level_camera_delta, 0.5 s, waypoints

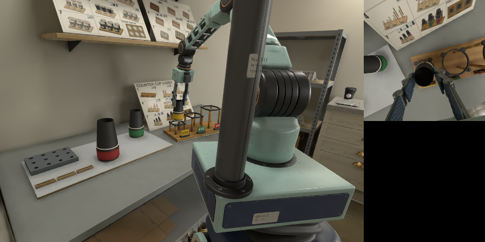R -6 249 1039, -10 98 17, 84 -1 55, 49. Camera 445, 1 33 95, 100 -4 0

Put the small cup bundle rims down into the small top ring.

R498529500500500500497
